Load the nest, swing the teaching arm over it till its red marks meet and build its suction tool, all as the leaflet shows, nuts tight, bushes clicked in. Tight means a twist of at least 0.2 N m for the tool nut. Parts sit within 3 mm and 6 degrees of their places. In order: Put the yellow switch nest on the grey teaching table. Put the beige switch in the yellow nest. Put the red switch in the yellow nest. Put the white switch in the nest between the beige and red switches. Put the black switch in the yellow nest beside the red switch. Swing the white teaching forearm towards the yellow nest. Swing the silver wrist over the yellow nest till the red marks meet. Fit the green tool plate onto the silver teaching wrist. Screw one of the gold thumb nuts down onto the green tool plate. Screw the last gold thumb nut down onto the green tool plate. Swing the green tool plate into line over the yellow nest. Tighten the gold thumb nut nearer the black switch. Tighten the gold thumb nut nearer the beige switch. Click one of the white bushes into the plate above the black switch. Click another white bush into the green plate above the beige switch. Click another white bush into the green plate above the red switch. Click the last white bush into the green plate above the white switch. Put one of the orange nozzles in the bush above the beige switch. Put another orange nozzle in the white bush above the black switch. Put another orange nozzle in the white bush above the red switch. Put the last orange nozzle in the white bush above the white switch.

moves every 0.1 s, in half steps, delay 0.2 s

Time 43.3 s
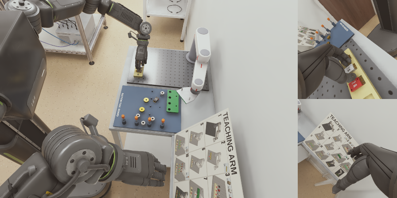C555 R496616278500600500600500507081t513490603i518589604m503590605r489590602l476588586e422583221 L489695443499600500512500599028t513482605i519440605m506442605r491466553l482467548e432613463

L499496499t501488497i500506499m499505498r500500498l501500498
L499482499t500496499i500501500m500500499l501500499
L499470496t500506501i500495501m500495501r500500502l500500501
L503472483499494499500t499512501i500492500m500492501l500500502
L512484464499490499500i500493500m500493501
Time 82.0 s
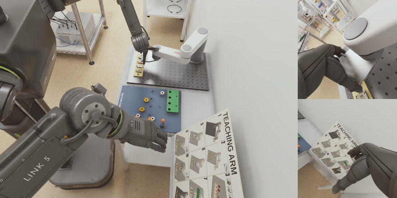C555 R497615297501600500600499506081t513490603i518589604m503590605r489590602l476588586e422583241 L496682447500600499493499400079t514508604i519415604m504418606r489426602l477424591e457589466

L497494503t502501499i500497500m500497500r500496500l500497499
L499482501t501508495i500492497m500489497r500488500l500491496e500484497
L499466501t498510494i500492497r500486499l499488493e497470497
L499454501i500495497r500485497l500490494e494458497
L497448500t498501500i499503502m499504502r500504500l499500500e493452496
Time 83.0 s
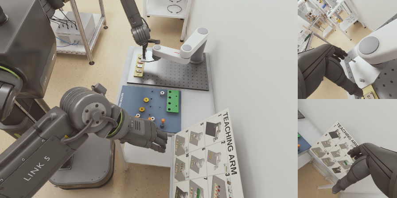C555 R497615297500600500600500506081t513490603i518589604m503590605r489590602l476588586e422583241 L496670447500600501496501400081t512513602i518416605m503417605r489418602l478420590e456579465

L550438428501562501500e511446451
L565458405501580501500t500494501e520466448
L572472398500586500500t500490502i500504501m500502500e522482451
L573486394499590501500t500498500i500501500m500501500e524498458
L573502394499590501500t500496500i500503500m500502500e526528478
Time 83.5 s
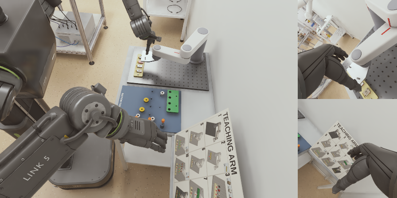C555 R497615297500600499600500506081t513490603i518589604m503590605r489590602l476588586e422583241 L505657435500600501463501407073t512504605i518419605m503419605r489419602l476418589e456567458

L570536397497588500500t501485501i500508501m500504500e534576495
L567572403499586499500t500499500i500499500m500500501e539620507
L564602411499582499500t500505499i500496499m500498500e540640501
L563618415497578497500i500494499e536644488
L560624418497574497500e530634474
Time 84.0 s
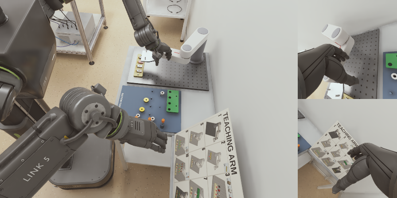C555 R497615297500600500600500506081t513490603i518589604m503590605r489590602l476588586e422583241 L520662414498600502416499445060t513495606i518424606m503421606r489419602l476418589e462575453

L554622421497570497500
L547610430497562497500
L538592442497554497500
L529568458497540497500
L519548471497528497500
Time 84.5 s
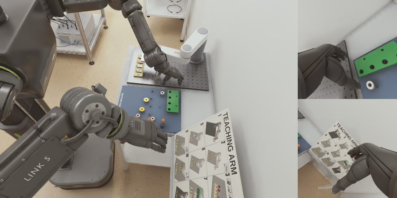C555 R497615297500600500600500506081t513490603i518589604m503590605r489590602l476588586e422583241 L532685398498600502400499491071t512502605i518419605m503419605r489419602l476418589e468599447

L510528485499516499500
hold
hold
hold
hold
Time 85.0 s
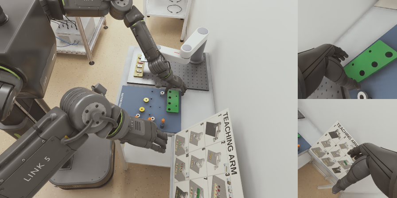C555 R497615297500600500600500506081t513490603i518589604m503590605r489590602l476588586e422583241 L535693393499600501400499508071t512502605i518419605m503419605r489419602l476418589e470607442

hold
hold
L497500503
R496498504
L497500503
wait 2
L494498497500504500500
L490500493500508500500
L492508491500508500500e499516499
L493518496e494526503
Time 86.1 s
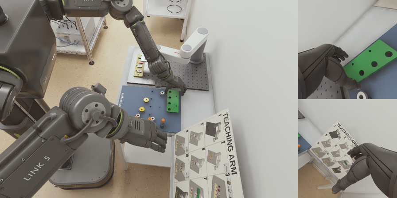C555 R497615297500600500600500506081t513490603i518589604m503590605r489590602l476588586e422583241 L535693393499600501400499508071t512502605i518419605m503419605r489419602l476418589e470607442

L496524498
L497526500t500498500i500503500m500503500r500503500l500502501
L499518501499498499500t500492500i500509500m500509500r500509500l500507503
Lt500488500i500512500m500512500r500512500l500510503
Lt500489500i500512500m500512500r500512500l501511502
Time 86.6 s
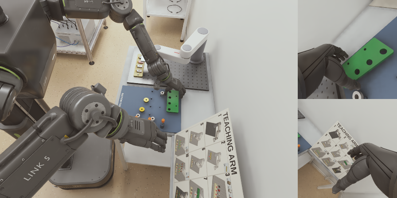C555 R497615297500600500600500506081t513490603i518589604m503590605r489590602l476588586e422583241 L534696391499600501401499511070t512502605i518419605m503419605r489419602l476418589e469611442

L497500503500498500500t500497500i500501500m500503500r500505500l501506500
Lt500487500i500504500r500501500
Lt501473497i500510499m500503499r500502500
Lt502464493i500516498m500507498r501503500
Li500517498
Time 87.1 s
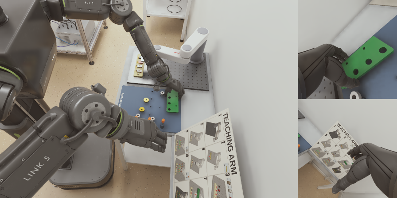C555 R497615297500600500600500506081t513490603i518589604m503590605r489590602l476588586e422583241 L534698391500600501401500510055t513497605i518429605m503429605r489430602l477431592e469612441

R499500501 L499492501t501466492i499520497m500511498l500503500
L499482501499500499500
R499498501 L494468506
R499498501 L488458514
L481442529499500499500
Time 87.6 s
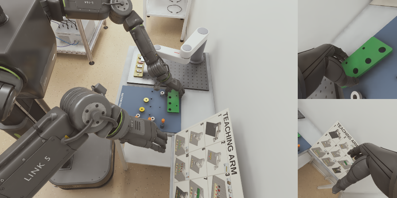C555 R497616297500600500600500506081t513490603i518589604m503590605r489590602l476588586e422583241 L534697391500600501401499510052t513493605i517428605m503428605r490429602l477433592e469612442

L471426545e483444560
L462404558e474424574
L453386570
L447374578
L446366582
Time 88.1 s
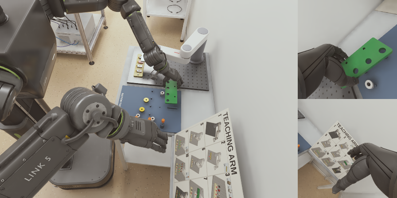C555 R497616297500600500600500506081t513490603i518589604m503590605r489590602l476588586e422583241 L530683399501600500401501510052t513493605i517428605m503428605r490429602l477434592e466603451

L444364584e423416590
L444362584500502503500e415422584
L438374589e402436585
L433394600t500466493m501511499r500505500e389458586
L424430614499502501500e375500592
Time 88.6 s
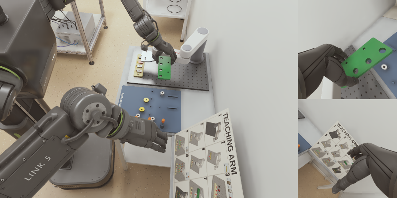C555 R497616297500600500600500506081t513490603i518589604m503590605r489590602l476588586e422583241 L520657415501600500401501510052t513493605i517429605m503428605r490429602l477434592e453586471

L416468627e361532591
L412498637e357558581
L410516638501502501500e350568569
L419544621
L438582592
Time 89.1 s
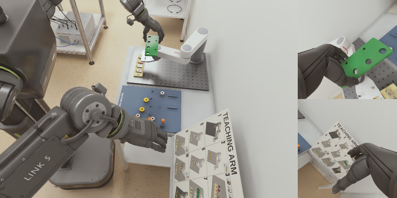C555 R497615297500600500600500506081t513490603i518589604m503590605r489590602l476588586e422583241 L504647439501600500401501511052t513493605i517429605m503429605r490429602l477434592e427586489

L460606557
L479612531
L490596512
L494572503
L494544500
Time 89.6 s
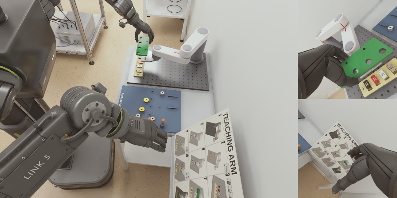C555 R497615297500600499600500506081t513490603i518589604m503590605r489590602l476588586e422583241 L495664454501600500401500512052t512494605i517429605m503429605r490429602l477434592e411596495

hold
hold
hold
hold
hold
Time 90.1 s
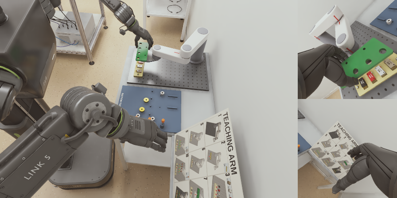C555 R497615297500600499600500506081t513490603i518589604m503590605r489590602l476588586e422583241 L494672454500600500401500512052t512494605i517429605m503429605r490429602l477434592e413598495

hold
L499498499
R497498497 L500496497
hold
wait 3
L497500500494502500500t500466492i501519497r499504499
